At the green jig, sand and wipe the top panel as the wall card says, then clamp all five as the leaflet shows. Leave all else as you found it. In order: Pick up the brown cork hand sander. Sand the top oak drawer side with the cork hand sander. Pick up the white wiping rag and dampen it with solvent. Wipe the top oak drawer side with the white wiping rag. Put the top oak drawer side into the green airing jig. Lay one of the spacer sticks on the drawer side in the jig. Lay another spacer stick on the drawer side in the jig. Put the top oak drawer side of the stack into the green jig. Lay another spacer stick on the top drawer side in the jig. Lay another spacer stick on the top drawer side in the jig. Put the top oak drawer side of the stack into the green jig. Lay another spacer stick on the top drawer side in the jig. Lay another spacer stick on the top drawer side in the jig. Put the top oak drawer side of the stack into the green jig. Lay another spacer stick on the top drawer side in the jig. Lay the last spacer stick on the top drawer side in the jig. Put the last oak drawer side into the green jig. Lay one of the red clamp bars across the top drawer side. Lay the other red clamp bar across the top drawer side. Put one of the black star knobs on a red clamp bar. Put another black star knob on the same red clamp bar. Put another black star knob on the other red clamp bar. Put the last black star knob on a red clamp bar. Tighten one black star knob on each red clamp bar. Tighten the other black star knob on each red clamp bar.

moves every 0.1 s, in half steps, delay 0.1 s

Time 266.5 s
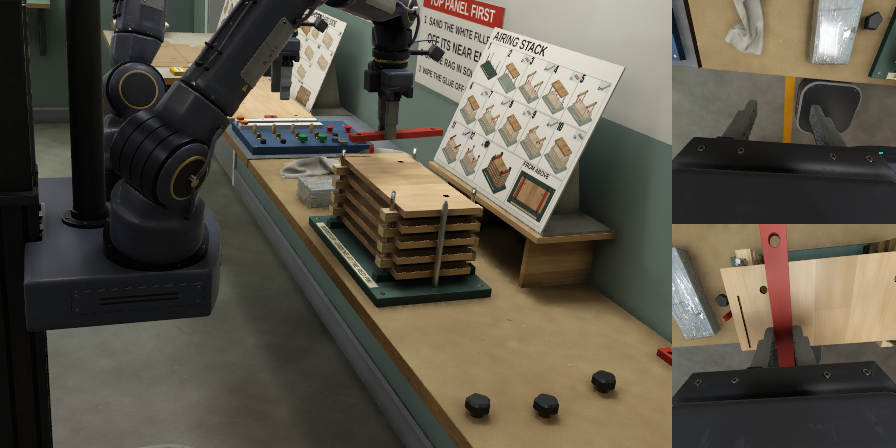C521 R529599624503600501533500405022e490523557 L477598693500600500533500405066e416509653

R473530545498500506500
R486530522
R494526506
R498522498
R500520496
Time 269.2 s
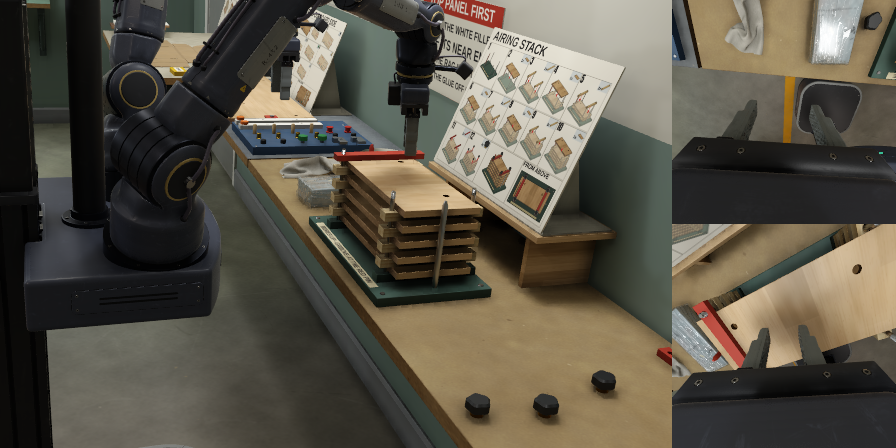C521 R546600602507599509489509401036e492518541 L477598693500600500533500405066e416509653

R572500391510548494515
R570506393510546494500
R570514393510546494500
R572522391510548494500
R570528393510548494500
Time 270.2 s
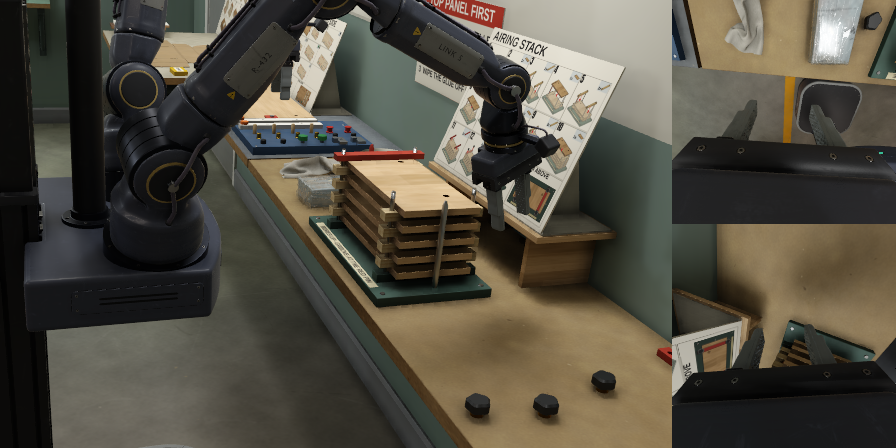C521 R581612550525596513423528442051e498520523 L477598692500600500533500405066e416509653

R560536409508540494500
R545526427506532494500
R531518449506522496500
R515508474504512498500
R504502490
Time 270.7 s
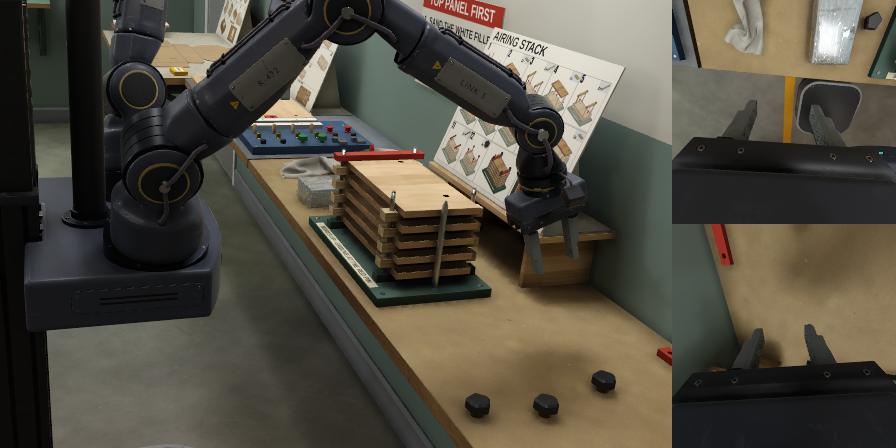C521 R594620531532594512411534470051e506528518 L477598692500600500533500405066e416509653

hold
hold
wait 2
R498498502
hold
hold
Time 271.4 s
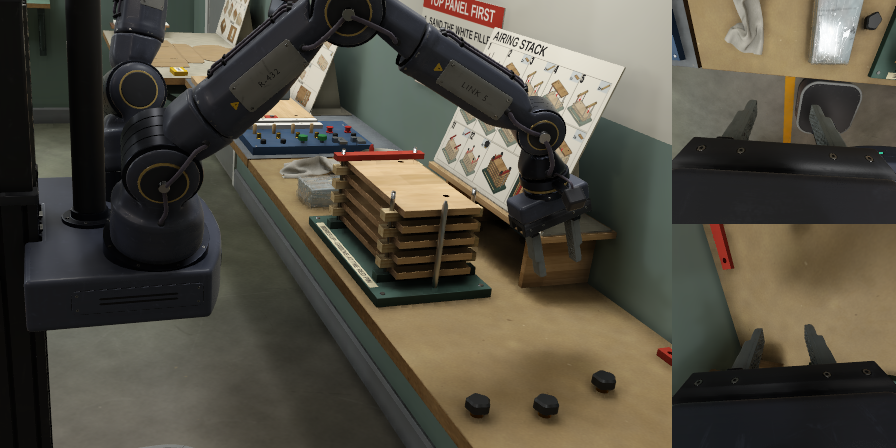C521 R594620531532594511411534470051e506528518 L477598692500600500533500405066e416509653

hold
B502497500
B509489500
B518478500
R502504496500500500500 B527468500
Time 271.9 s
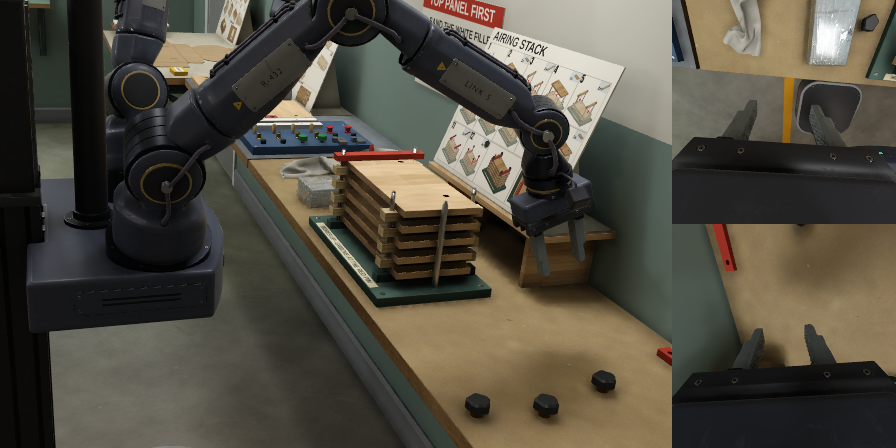C521 R598619529533594511411535470051e511528516 L481598690500600500533500406066e421509650

R502504496 B533460500
B538453500
B539452499
B538453499
B534458499
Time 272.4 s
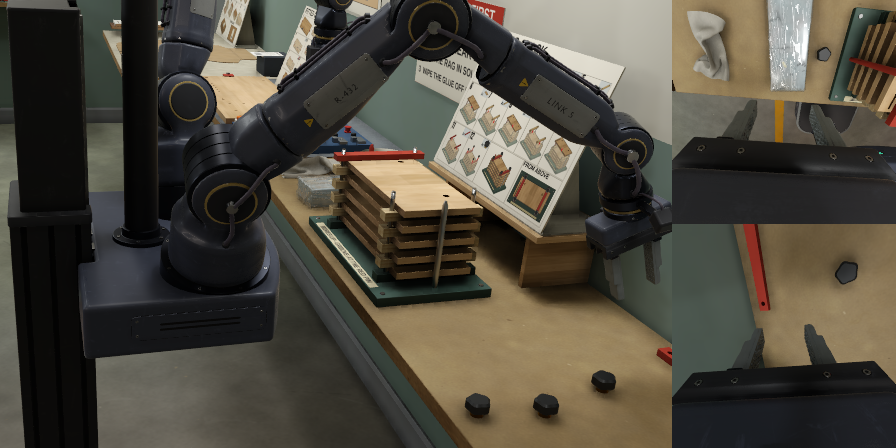C521 R622620514533594511411534470051e530528503 L505598675500600500532500405066e441509638

B526468500
B519478500
B510489500
hold
hold
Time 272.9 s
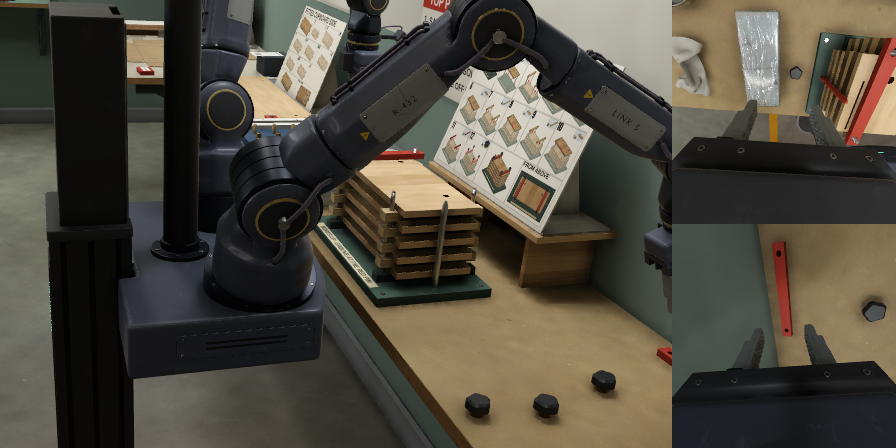C521 R636620505532594511411534470051e547528493 L519598667500600500532500405066e457509628

hold
hold
R508522502500500500482
R516544506 L498498500
R528572509500498500500
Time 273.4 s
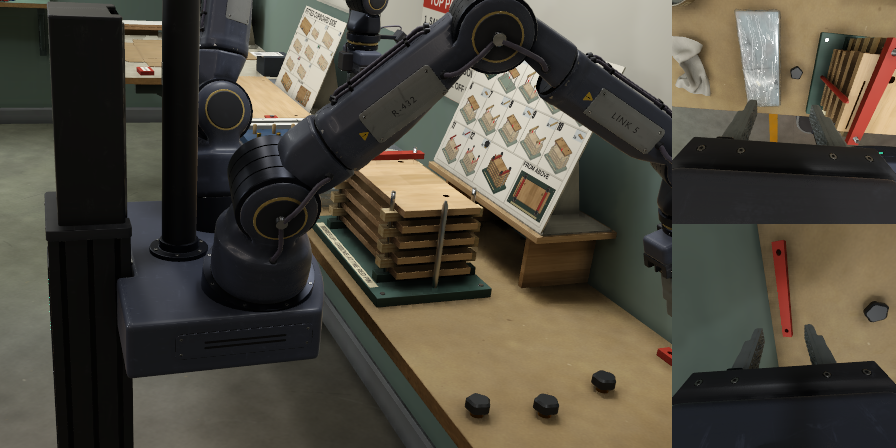C521 R637625506532594511411534470051e550531494 L519598667500600500532500405066e458509628

R534584509
R532586511
R528572511
R518554506
R512542502
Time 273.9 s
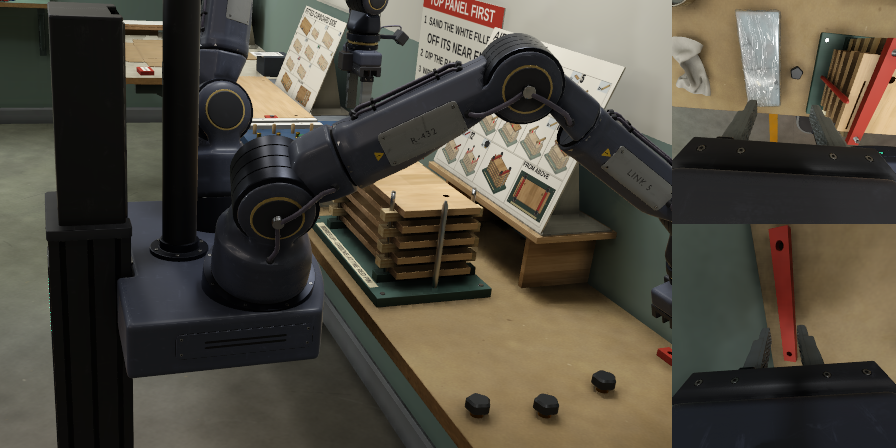C521 R645645509532594511411534469033e560546496 L519598667500600500532500405066e458509628

R506528502
R500524502500498502496
R492514498498498508500
R486508494494500516500
R482504494492500522500
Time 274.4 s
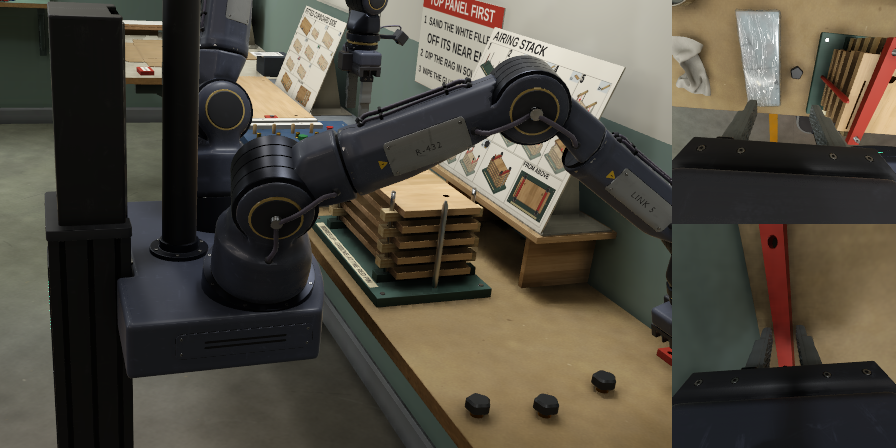C521 R645650509528595511410530468029e563550497 L519598667500600500532500405066e458509628

R480504494492500524500
R480504494492500524500
R482504494492500524500
R484502494492500524500
R484500494494500520471
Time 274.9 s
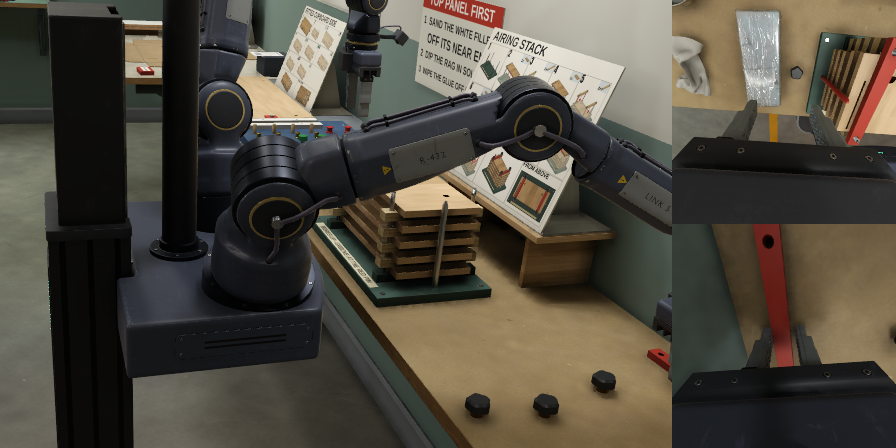C521 R641651507507600503406508467029e565557501 L519598667500600500532500405066e458509628

R488500498496500512500
R494500498
hold
hold
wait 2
R498474498
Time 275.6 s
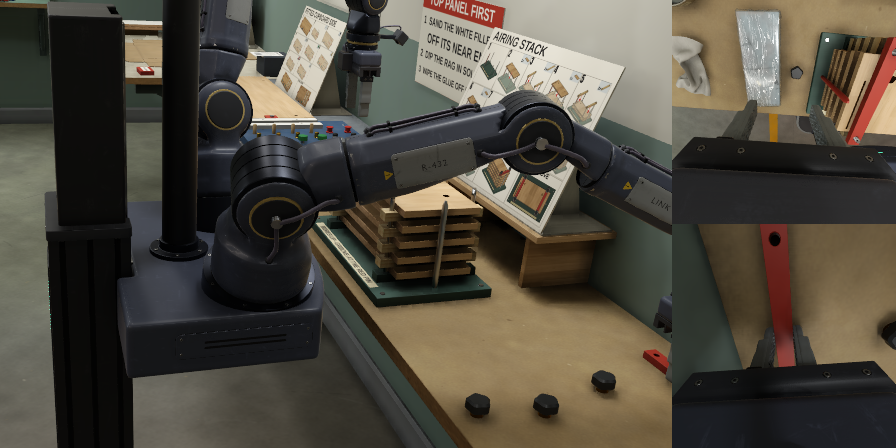C521 R639651507500600500406500467022e567562503 L519598667500600500532500405066e458509628

R494446502500498500500
R472424515500486498500
R443422531500470498500
R421428542498458498500
R407436552498450498500
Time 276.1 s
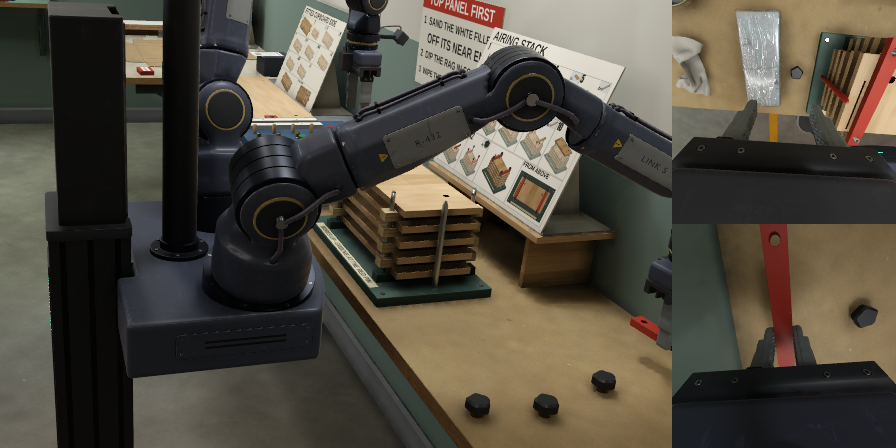C521 R629635512502600500413501450022e558542503 L519598667500600500532500405066e457509628

R401444556498446498500
R399446556498446498500
R399446556498446498500
R399444556500446498500
R401446554500446498500
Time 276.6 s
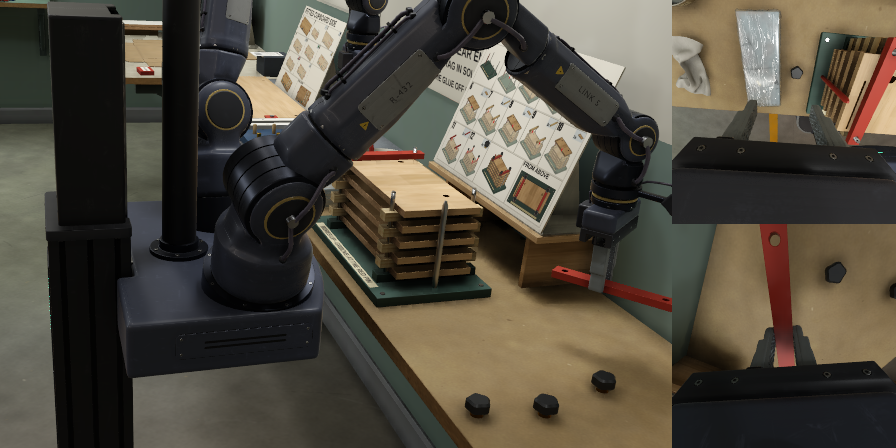C521 R604621527505600500447502415022e539521502 L519598667500600500532500405066e458509628

R401446554498446498500
R401446554498448498500
R401446554498448498500
R401446554498446498500
R403446554498446498500
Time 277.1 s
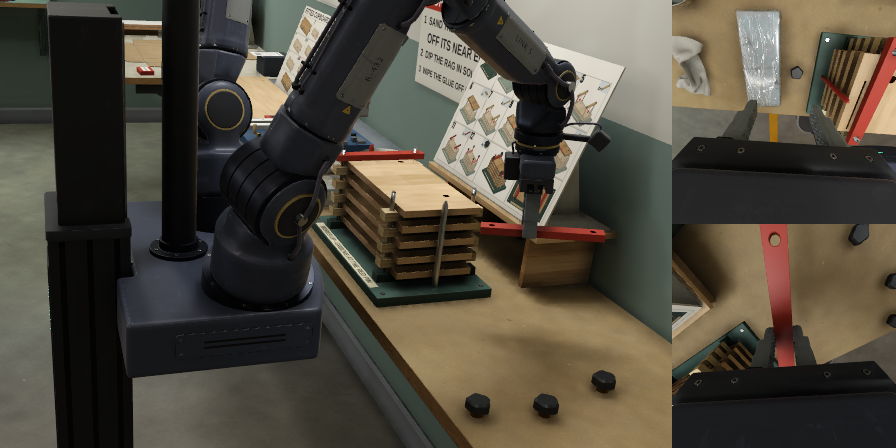C521 R578607541507600501494502400022e521510496 L519598667500600500532500405066e458509628

R407448552498450498500
R411452548498454498500
R431464537500464500500
R451474527500474500500
R476486514500486500500
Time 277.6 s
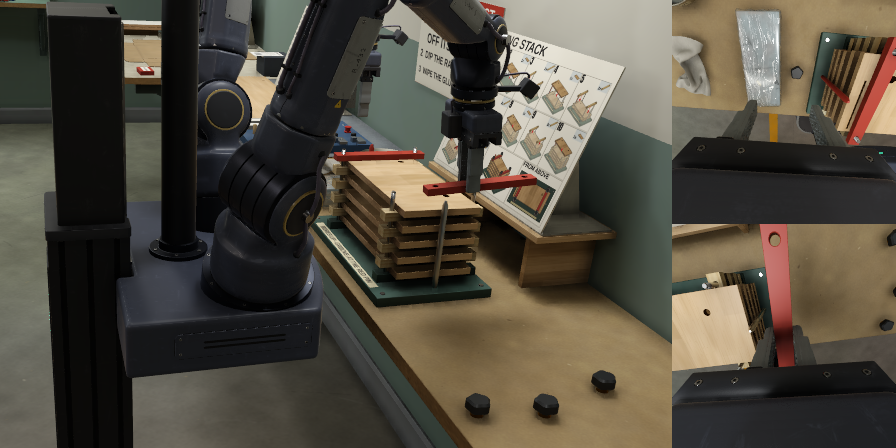C521 R559597552508600503529500404022e513507492 L519598667500600500532500405066e458509628

R492492504
hold
hold
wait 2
R498500498
hold
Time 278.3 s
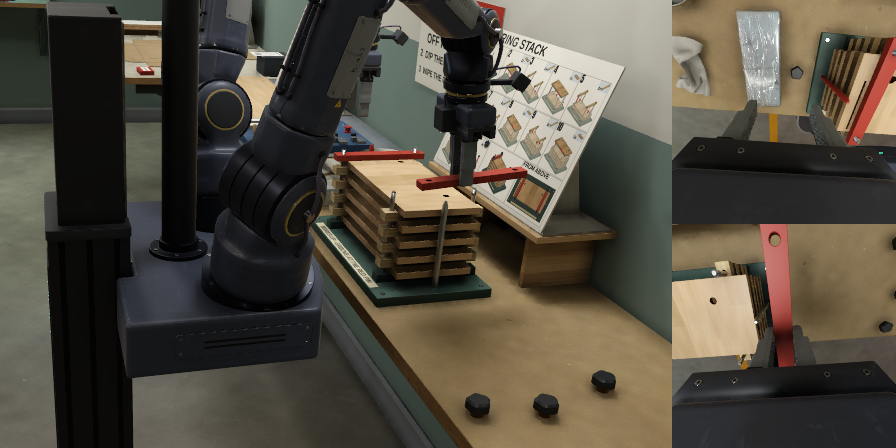C521 R557596553508600503532500405022e512506492 L519598667500600500532500405066e458509628

hold
hold
R488502520500500502500
R473508545498500506500
R459512571496500508500
R452516583496500510500
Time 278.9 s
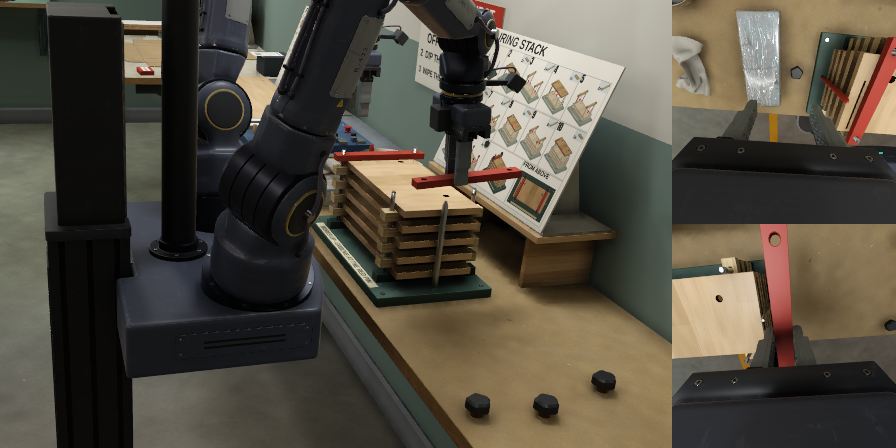C521 R554598559505600502532500405022e515507498 L519598667500600500532500405066e458509628

R459524571498500508500
R473530545500500506500
R486530522
R494526506
R498522498
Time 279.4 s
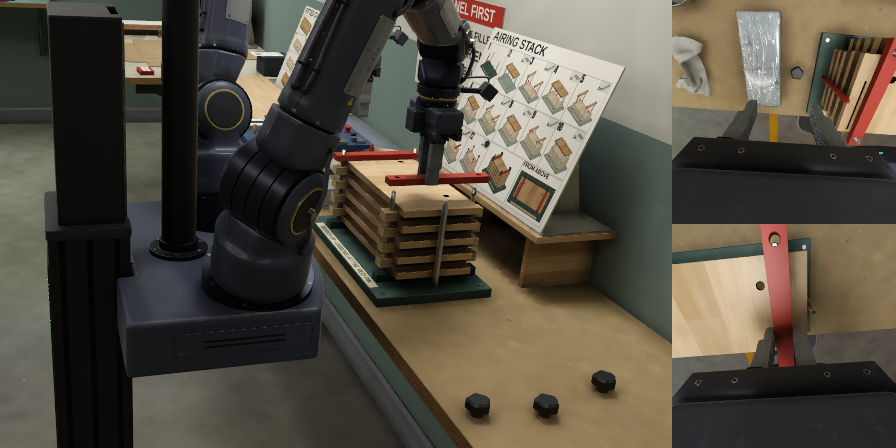C521 R546605573500600500533500405022e519509509 L519598667500600500532500405066e458509628

R500518496
R500512496
hold
hold
hold
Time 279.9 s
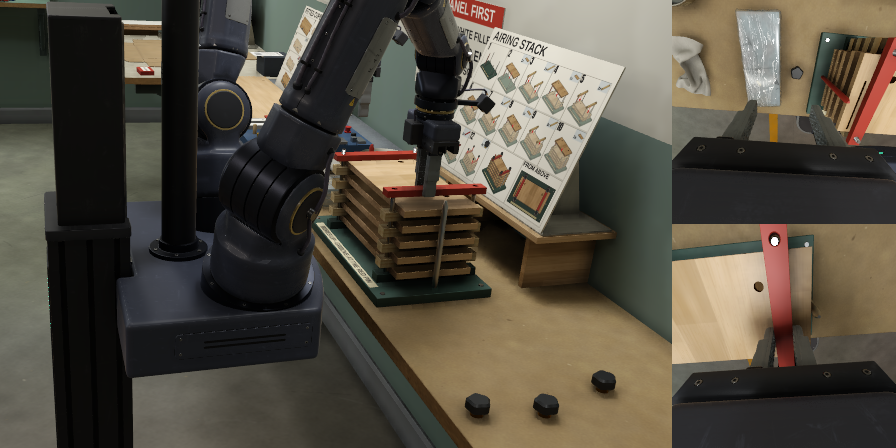C521 R546608572500600500532500405022e520510510 L519598667500600500532500405066e458509628

R502504498
R502512498
R502516498
R502516500500500498514
hold
R502502498
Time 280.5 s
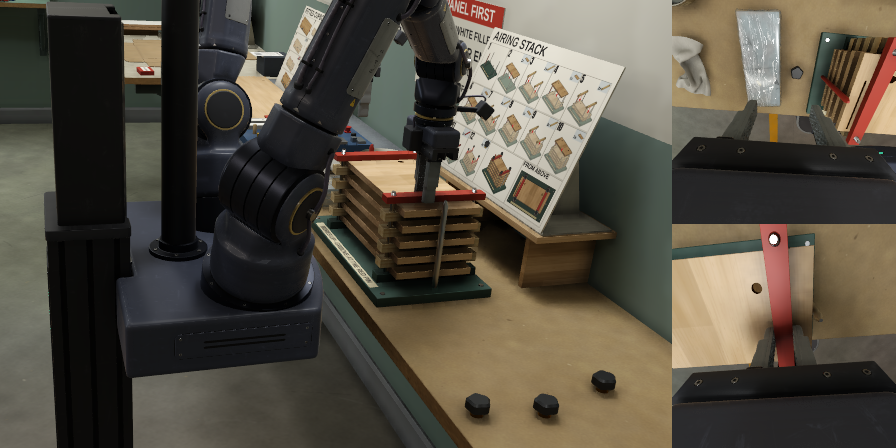C521 R546612572500600500533500405022e521510512 L519598667500600500532500405066e458509628

hold
hold
hold
hold
hold
R500474498
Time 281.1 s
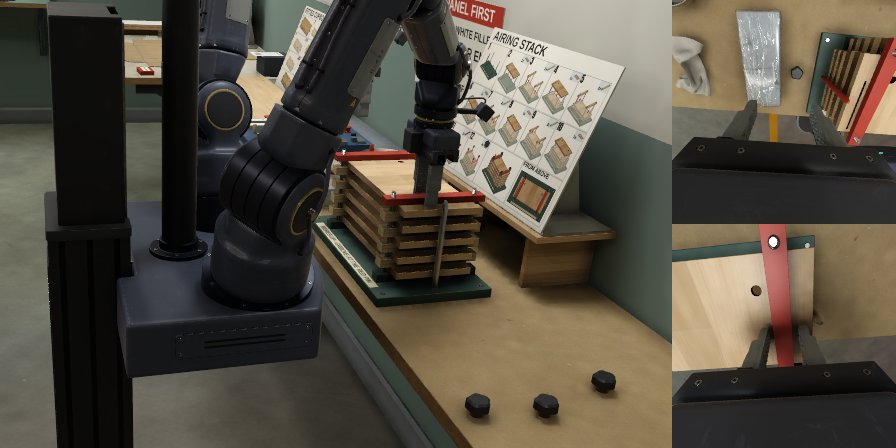C521 R546612572500600500532500405036e521510512 L519598667500600500532500405066e458509628

R504450494
R521444470500492500500
R541454441500484500500
R564470417500478500500
R572484405500474500500
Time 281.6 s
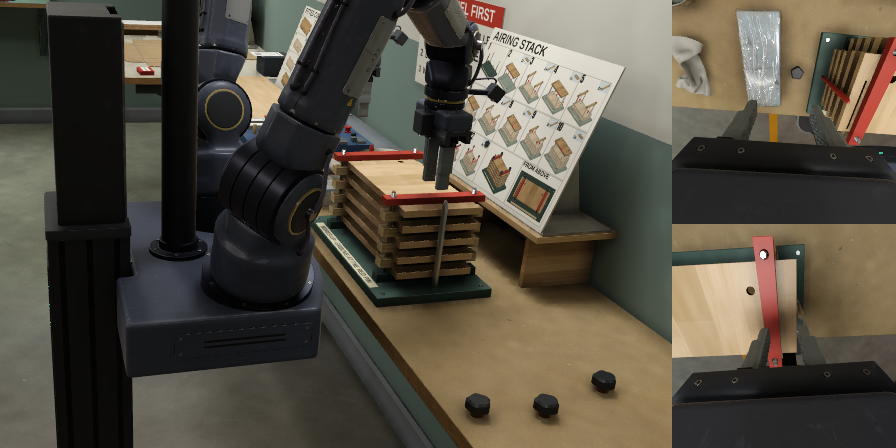C521 R553601565500600500539500408036e519508501 L519598667500600500532500405066e458509628

R574494403500474500500
R576498402500474500517
R576506402500472500500
R574516403498472500500
R574524405498472500500
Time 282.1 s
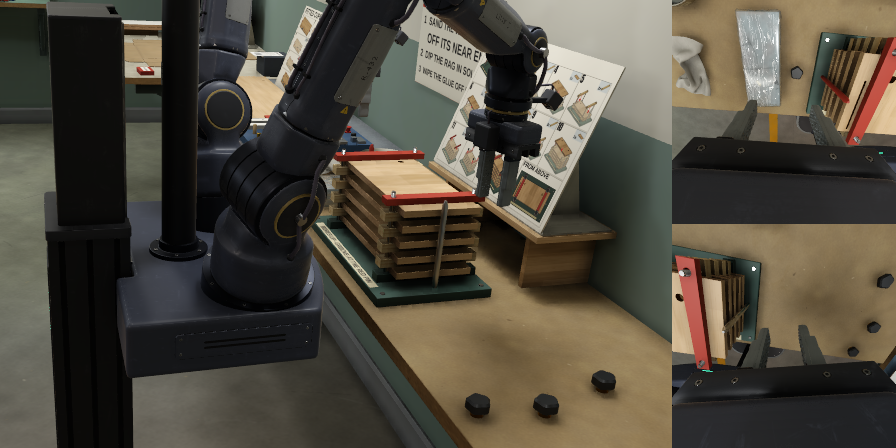C521 R571601542500600501558501419036e520509492 L519598667500600500532500405066e458509628

R570534409500472500500
R572544407500472498500
R566550413500472498500
R566556415500472498500
R564556419500474498500
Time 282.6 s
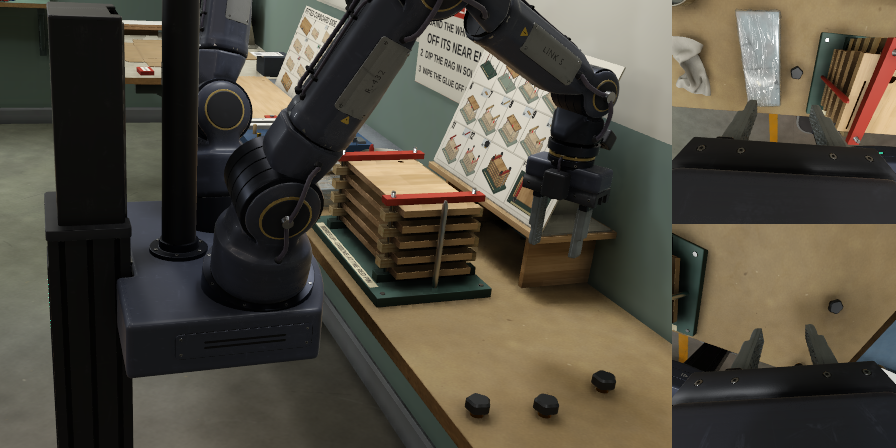C521 R590611519500600500577501436053e529514487 L519598667500600500532500405066e458509628

R562556419500476500500
R555548429500478500500
R543538443498482498500
R529526461498486498500
R514512480
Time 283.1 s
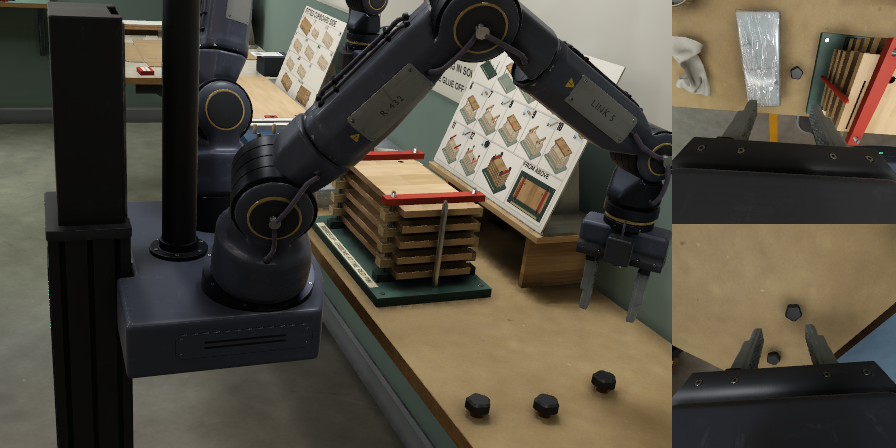C521 R606625499499600500589501454053e542525482 L519598667500600500532500405066e458509628

R504504492
hold
hold
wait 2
R498498502
hold
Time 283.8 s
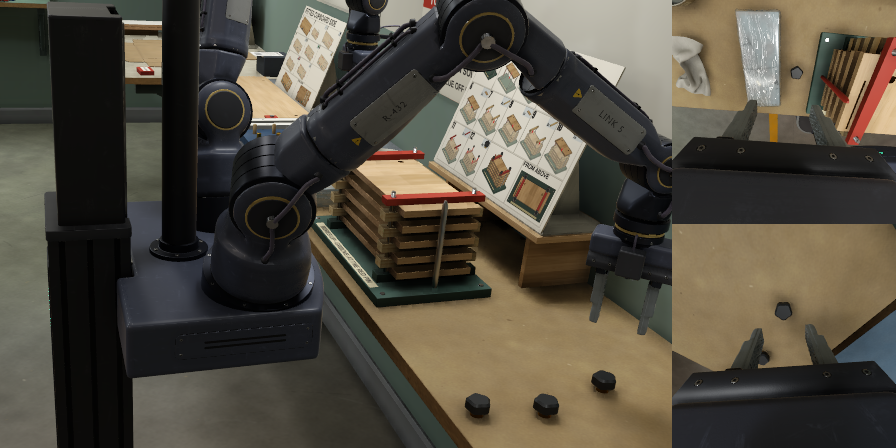C521 R607626497500600500590500456053e542526482 L519598667500600500532500405066e458509628

hold
hold
R498522500500500500493
R498548500
R496570498
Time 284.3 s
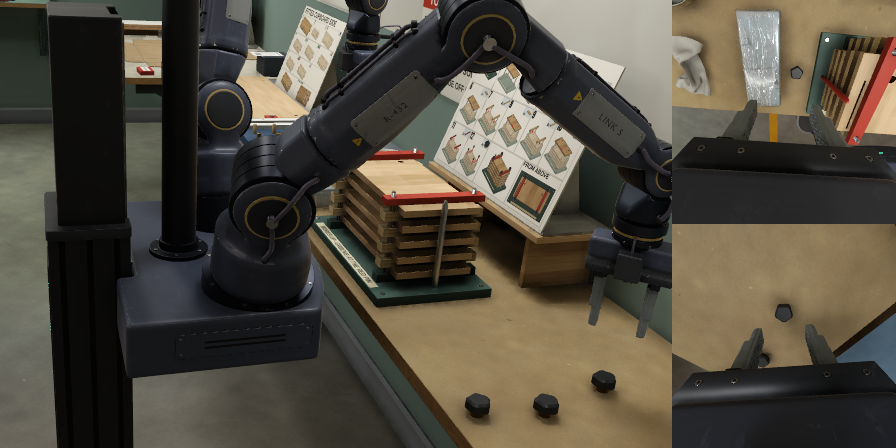C521 R607631497500600500590500456053e544528482 L519598667500600500532500405066e458509628

R496576498
R498566498
R498548500
R498532500
R498522500
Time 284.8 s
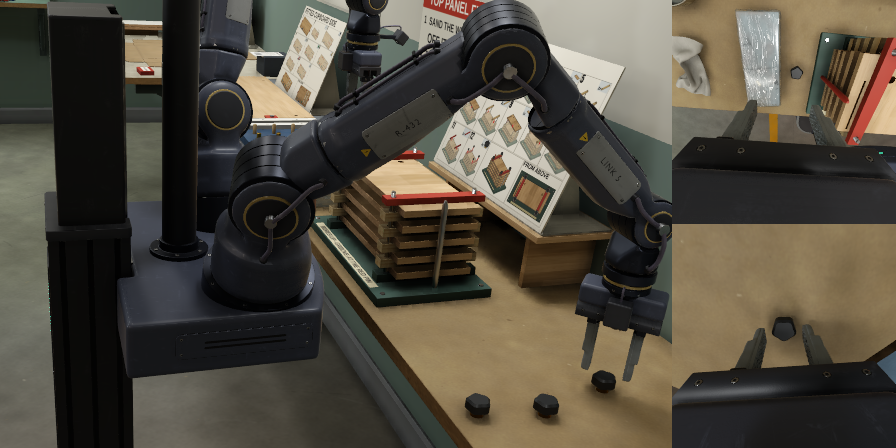C521 R607646497499600500590500456046e551535483 L519598667500600500532500405066e458509628

R498516498
R498512500502500498460
R498508500502500498460
R498504500500500500460
R498500498500500500462
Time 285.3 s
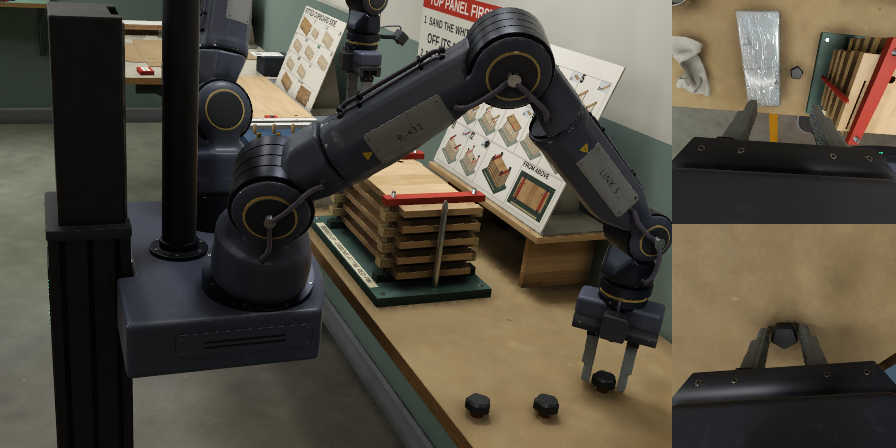C521 R607649497500600501590500456031e552536482 L519598667500600500532500405066e458509628

hold
hold
hold
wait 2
R500474500
R496446504500494500500
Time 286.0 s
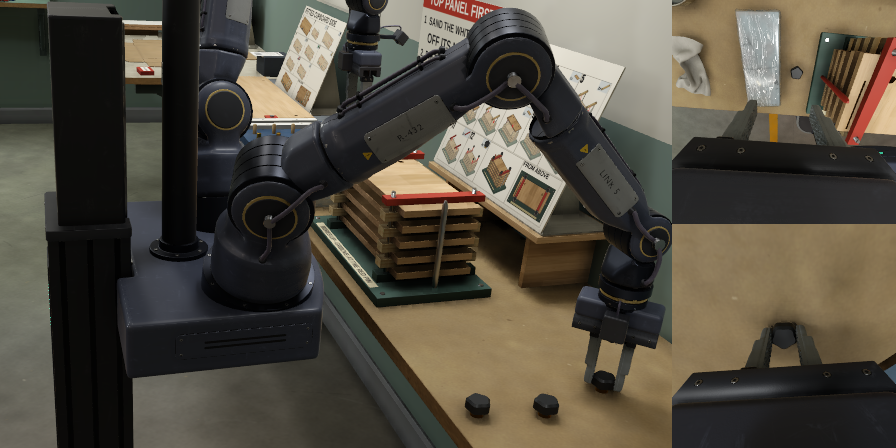C521 R607649497500600501590500456030e552536482 L519598667500600500532500405066e458509628

R483426526500474500500
R469422551500450500500
R458430575498428500500
R450438589500414500500
R446442597500406500500
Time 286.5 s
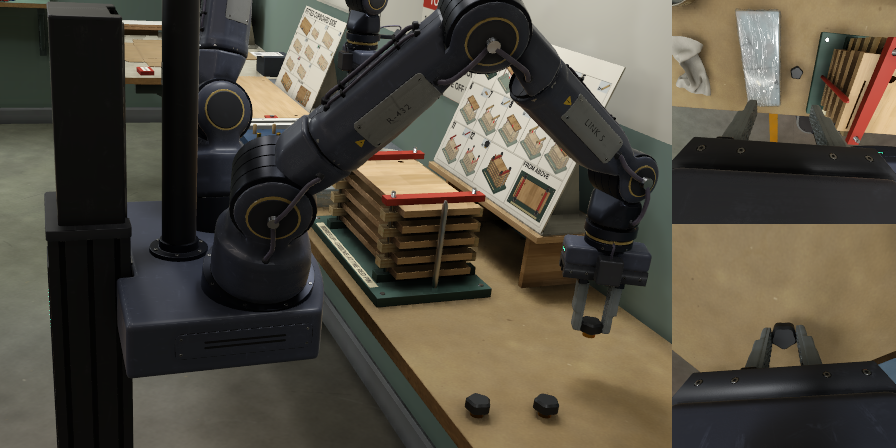C521 R600631509500600500600500495030e543526483 L519598667500600500532500405066e458509628

R444444599500404500500
R444444599500404500500
R446444597500406500500
R446442597500406500500
R444444599500406502500
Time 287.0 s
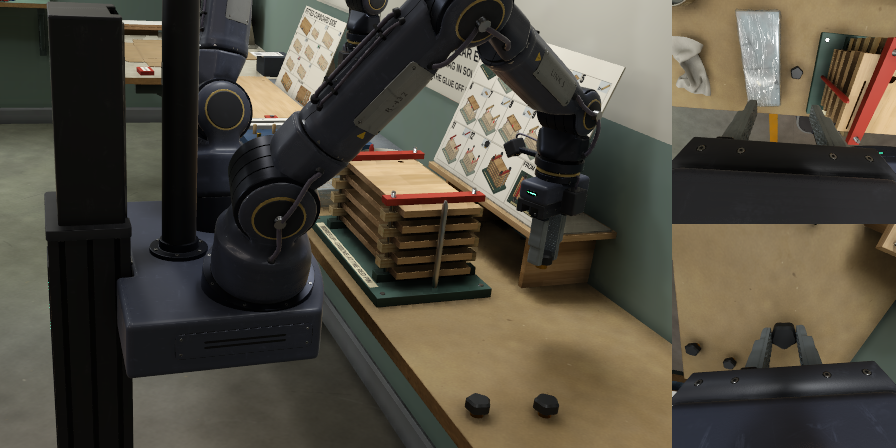C521 R586617534501600500569499573030e537520486 L519598667500600500532500405066e458509628

R446446595500408502500
R446446595500408500500
R448446593502410500500
R452450585502418500500
R463460567500434500500
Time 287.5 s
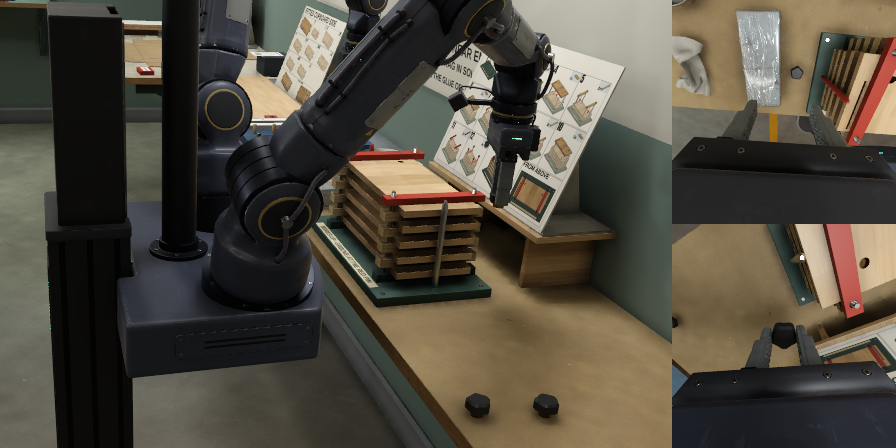C521 R572602561500600500487500599030e538520494 L519598667500600500532500405066e458509628

R473474545500454500500
R486486522500476500500
R494494506
hold
hold
hold
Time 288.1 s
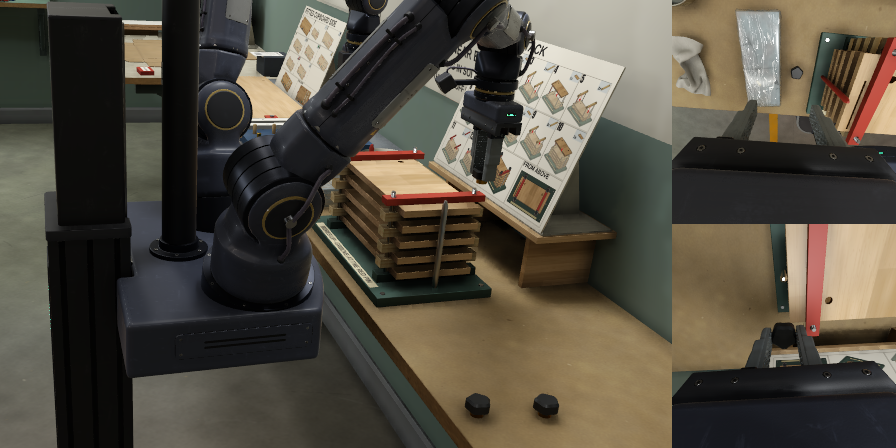C521 R568598568500600500465500594030e539520497 L519598667500600500532500405066e458509628

hold
R500500496
hold
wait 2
R497508528
R497516558
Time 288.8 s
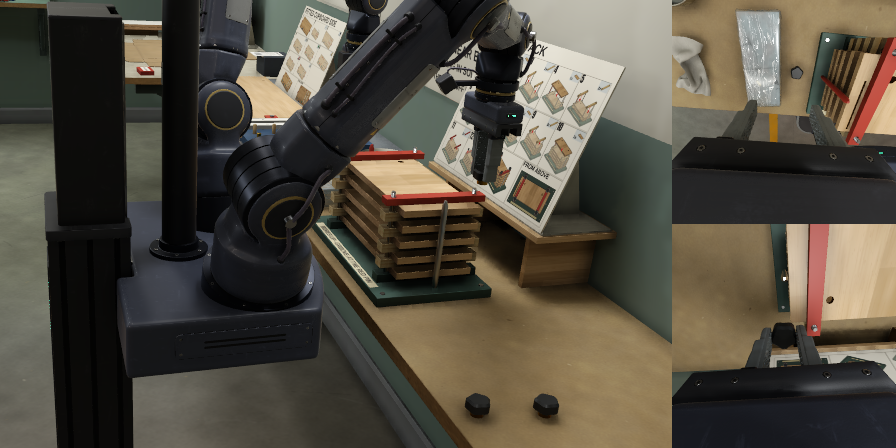C521 R569598568500600500466500594030e540521499 L519598667500600500532500405066e458509628

R497520564
R497514546
R498514524502500500500
R498516508
R500518498
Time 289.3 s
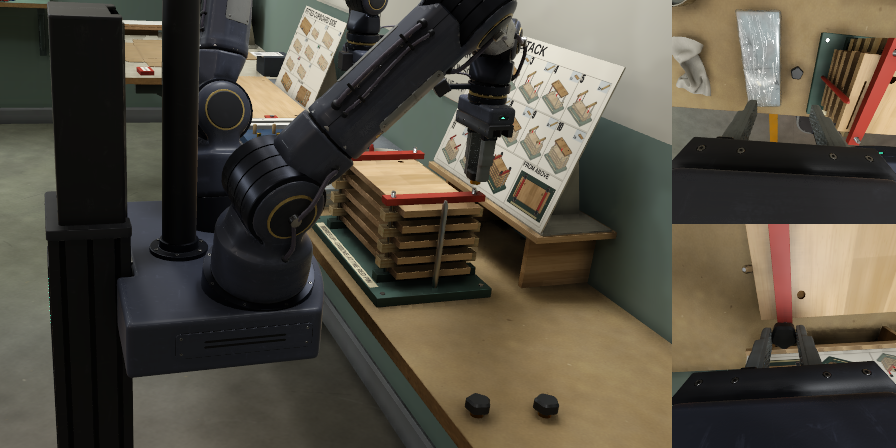C521 R568603580500600500466500594030e544525508 L519598667500600500532500405066e458509628

R498516496
R498510498
hold
hold
R498502498500528500500
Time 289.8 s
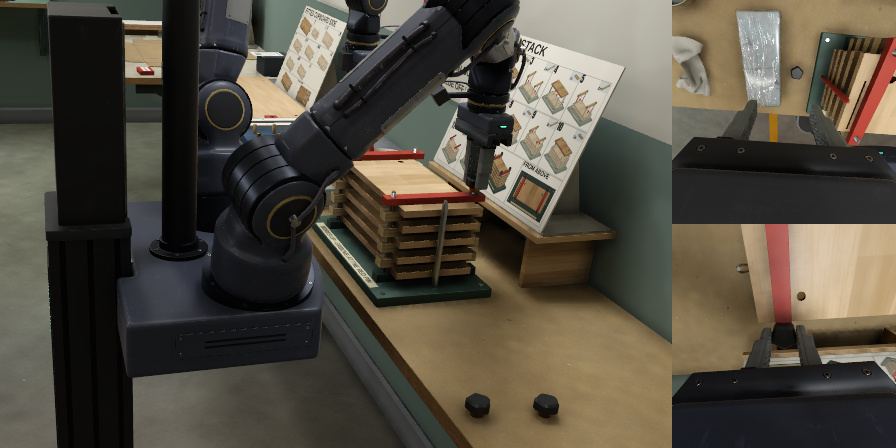C521 R568606580500600500466500594030e544526508 L519598667500600500532500405066e458509628

R498502498500562500500
R498502498500592500500
R498502498500610500500e484488512
R498502498500620500500
R498502498500622500500
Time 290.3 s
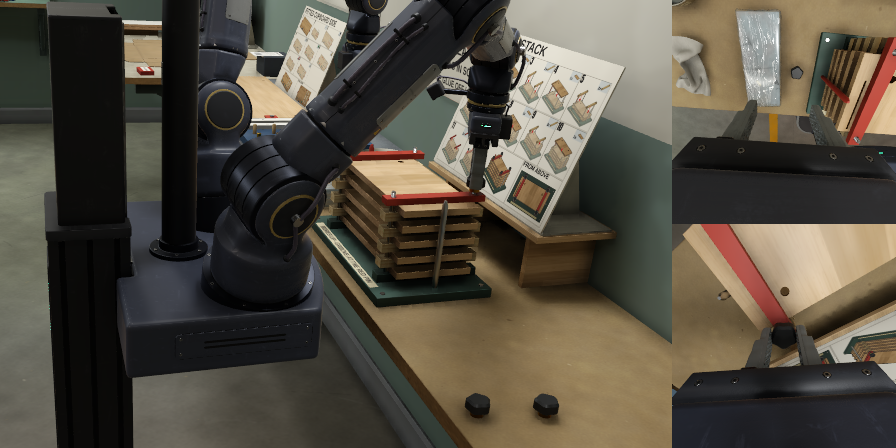C521 R568606580500600500524500597030e541523510 L519598667500600500532500405066e458509628

R498502498500622500500
R498502498500622500500
R498502498500624500500
R496502498500624500500
R496502498502622500500
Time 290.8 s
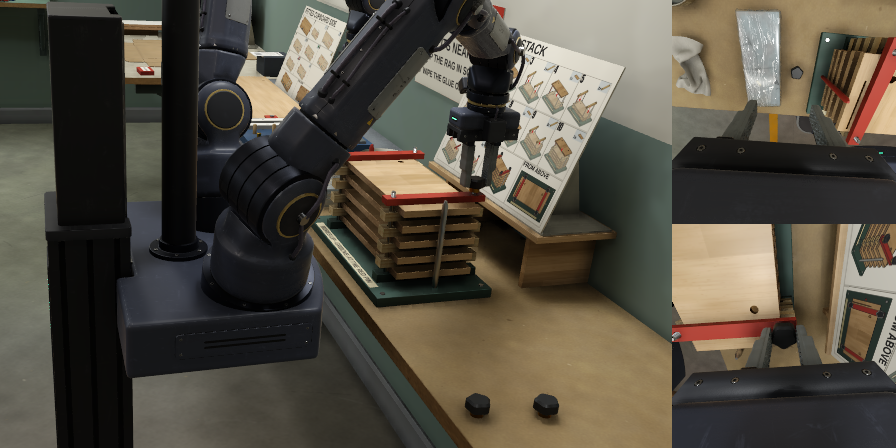C521 R568606580500600500597500523030e535519514 L519598667500600500532500405066e458509628

R496502498502624500500
R496500498500622502500
R496500498500624502500
R496500498500622502500
R496500498502620502500
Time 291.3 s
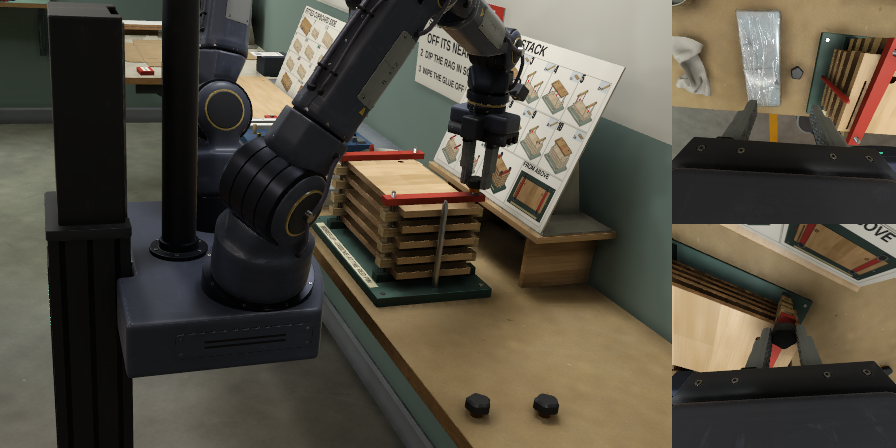C521 R568606580500600500565500424030e529516519 L519598667500600500532500405066e458509628

R496500498502620500500
R496500498500620500500
R496500498502624500500
R496500498502620500500
R496500498500618500500
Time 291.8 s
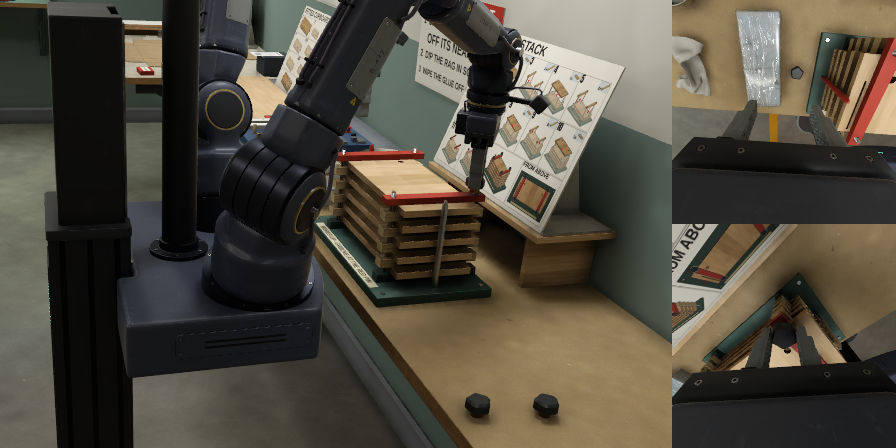C521 R568606580500600500462500408030e522514525 L519598667500600500532500405066e458509628

R496500498502620500500
R496500498502620500500
R496500498500622500500
R496500498500624500500
R498500498500618500500
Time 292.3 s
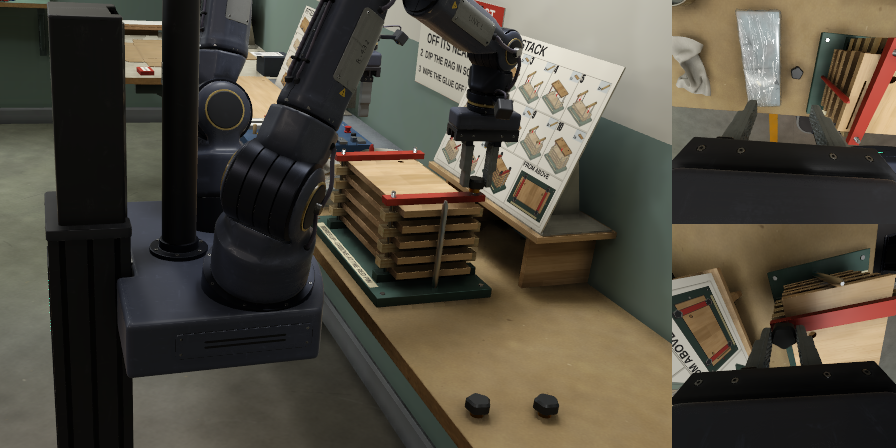C521 R568606580500600500400500501030e513514534 L519598667500600500532500405066e458509628

R498500498500602500500
R498500498500580500512
R498500498502548500500e486506520
hold
R498500498500502500500
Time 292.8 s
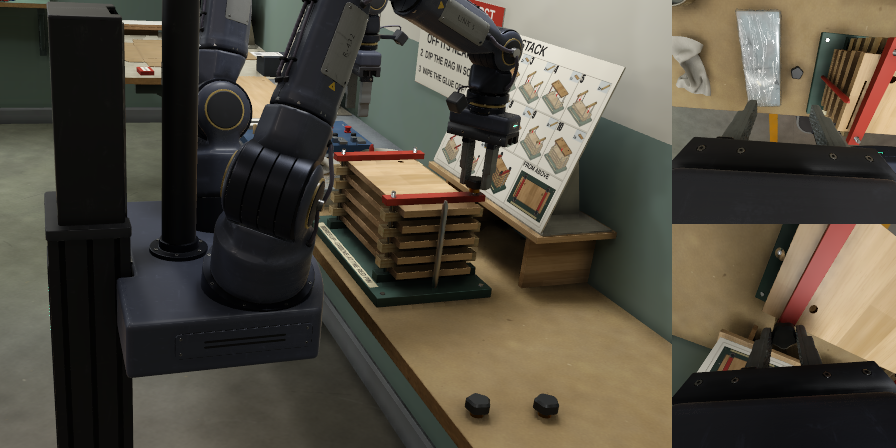C521 R568606580500600500424500565030e509516539 L519598667500600500532500405066e458509628

hold
hold
hold
hold
R498470496
R500446490500492500500
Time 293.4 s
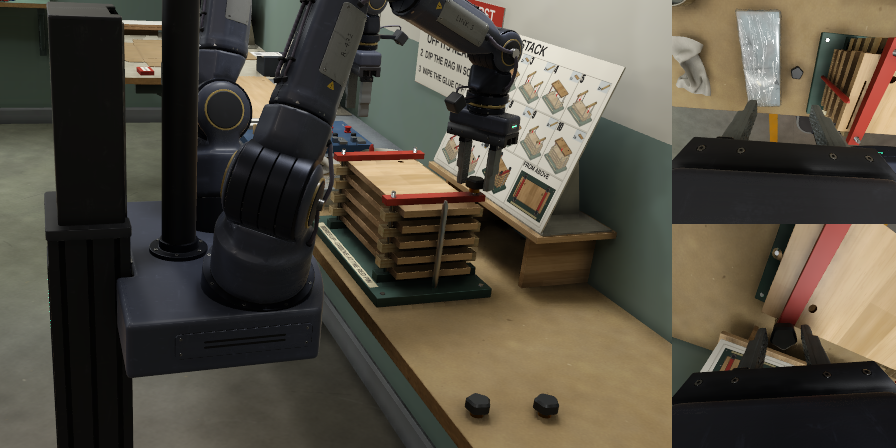C521 R568606580500600500424500565042e509516540 L519598667500600500532500405066e458509628

R515446458500462500500
R530464421500430500500
R540480395500408500500
R542490389500400500500
R542494387500398500500
